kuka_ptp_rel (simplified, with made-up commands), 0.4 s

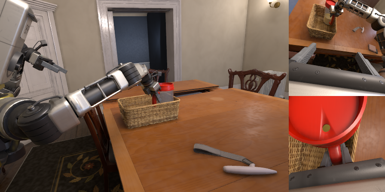R joints 111 26 -121 53 -85 66 50, 676 -299 226, 43 -21 -88, -41 -91 2, 21. L joints 89 45 -33 124 -79 84 35, 353 77 446, 42 -72 -56, -80 -58 15, 110. Torso joints 279. Camera -187 -661 506, 86 44 -26, 44 -89 -7

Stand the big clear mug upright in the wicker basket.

R: PTP_REL {A1 -0.09, A2 0.25, A3 0.15, A4 0.19, A5 0.07, A6 -0.29, A7 0.03}
R: GRIP(44.3)
